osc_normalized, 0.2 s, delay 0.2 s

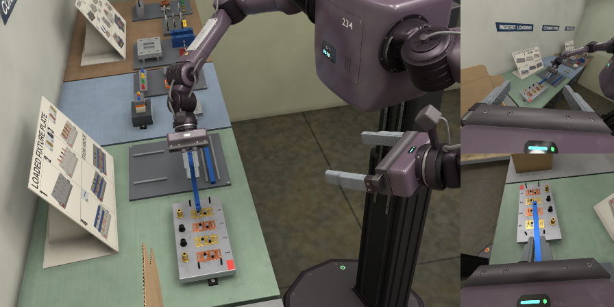R 477 -160 91, 19 71 -68, 96 -27 0, 12. L 354 367 459, 43 -86 -29, -89 -45 3, 110. Base. Camera 781 919 991, -29 -74 -60, -91 41 -7

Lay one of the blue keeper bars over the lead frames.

[0.110, 0.279, -0.007, 0.000, 0.000, 0.000, 1.00, 0.001, 0.003, -0.001, 0.000, 0.000, 0.000, -1.00, 0.000, 0.000, 0.000]
